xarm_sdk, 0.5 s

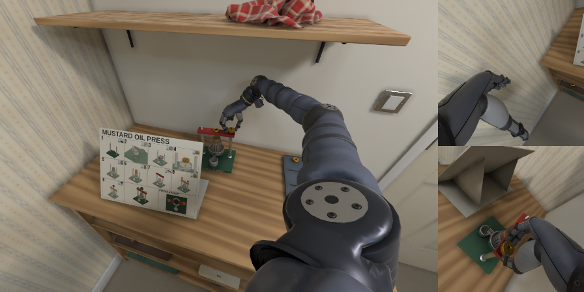R 521 -588 192, -1 0 -100, 71 70 -1, 24, tips 15 27 124, 24 66 125, 6 65 124, -10 40 64, -21 39 58. L 557 253 428, 0 0 -100, -100 0 0, 96, tips 15 12 123, 21 -106 124, 4 -106 125, -13 -107 122, -28 -104 102. Base. Head -47 41. Camera 108 -62 669, 51 -55 -66, -73 -68 0
right.set_servo_cartesian([521.2, -587.9, 192.3, -179.7, -0.3, 134.4])
right.set_gripper_position(212)
right.move_thumb(14.6, 27.0, 123.5)
right.move_index(23.8, 66.5, 124.6)
right.move_middle(6.3, 65.4, 123.9)
right.move_ring(-9.9, 40.3, 63.5)
right.move_little(-21.1, 39.3, 57.8)
left.set_servo_cartesian([556.5, 253.0, 427.8, 180.0, 0.0, -90.0])
left.set_gripper_position(850)
left.move_thumb(15.1, 12.0, 123.1)
left.move_index(21.1, -105.7, 124.2)
left.move_middle(4.0, -106.2, 125.3)
left.move_ring(-12.5, -106.9, 121.5)
left.move_little(-28.1, -104.4, 102.2)
base.move(0.0, 0.0, 0.0)
head.move(-47.0, 41.0)

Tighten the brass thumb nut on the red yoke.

right.set_servo_cartesian([520.9, -587.6, 192.5, -179.7, -0.2, 89.2])
right.set_gripper_position(72)
right.move_thumb(17.6, 50.5, 116.3)
right.move_index(21.8, 55.5, 121.6)
right.move_middle(5.4, 56.6, 121.3)
right.move_ring(-9.8, 40.2, 59.0)
right.move_little(-21.0, 39.4, 54.3)
left.set_servo_cartesian([556.1, 253.2, 428.0, 180.0, 0.0, -90.0])
head.move(-46.9, 41.0)
